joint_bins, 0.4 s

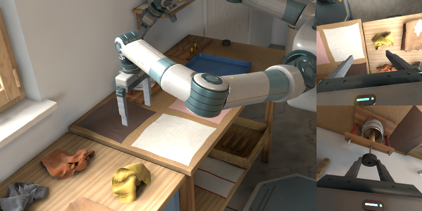R joints 109 1 -98 60 -96 69 -129, 834 83 263, 56 12 -82, -20 98 0, 57. L joints 138 69 -126 96 107 -97 23, 529 533 227, 0 0 -100, 0 100 0, 128. Torso joints 600. Base. Camera -192 1446 990, 48 -69 -54, -85 -53 -7

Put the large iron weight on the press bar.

126 129 126 131 125 126 131 93 128 128 128 128 128 128 128 255 128 128 128 128
